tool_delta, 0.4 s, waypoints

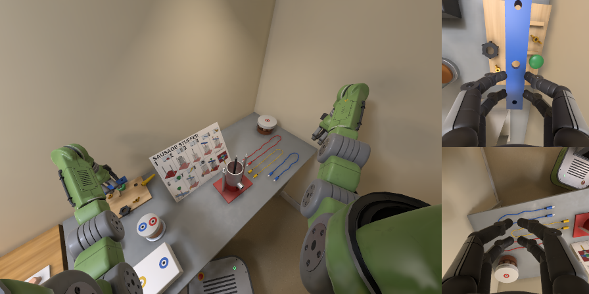R 507 543 530, -1 100 0, -87 0 -49, 6, tips 18 -11 146, 18 11 147, -18 11 146, -18 -11 146. L -521 661 341, 3 100 9, -65 -4 75, 26, tips 18 21 146, 18 -21 146, -18 -22 146, -18 21 146. Base. Camera 823, 0 75 66, 100 0 0

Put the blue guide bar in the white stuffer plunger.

R499501500500500500501t500500500i500500500m500501500r500500500 L495502395495494488485t500484495i500524491m500525491r500477490 B500500500
